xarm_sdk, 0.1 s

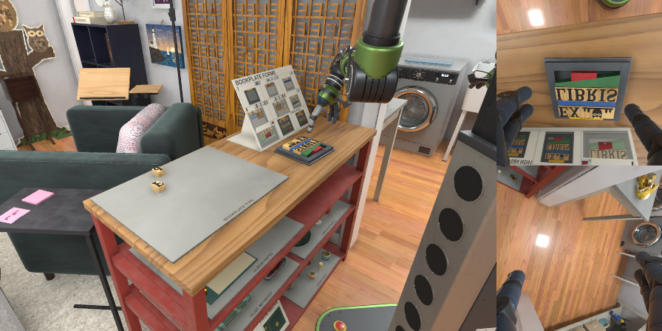R 412 -330 221, 59 -19 -78, 75 -24 62, 126, tips 0 -75 146, 12 74 147, -12 74 147. L 484 192 132, 19 5 -98, -56 82 -7, 110, tips 0 64 146, 12 -63 146, -12 -63 147. Base. Camera -530 543 527, 87 -7 -48, -8 -100 0
right.set_servo_cartesian([411.6, -329.8, 221.2, 141.7, 0.0, 71.9])
right.set_gripper_position(850)
right.move_thumb(0.0, -74.9, 145.6)
right.move_index(11.5, 73.7, 146.7)
right.move_middle(-11.5, 73.7, 146.7)
left.set_servo_cartesian([483.8, 192.1, 132.3, -176.0, 10.9, -144.8])
left.set_gripper_position(739)
left.move_thumb(0.0, 63.7, 145.9)
left.move_index(11.5, -63.2, 146.4)
left.move_middle(-11.5, -62.9, 147.1)
base.move(0.0, 0.0, 0.0)

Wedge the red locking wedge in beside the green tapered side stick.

finish()
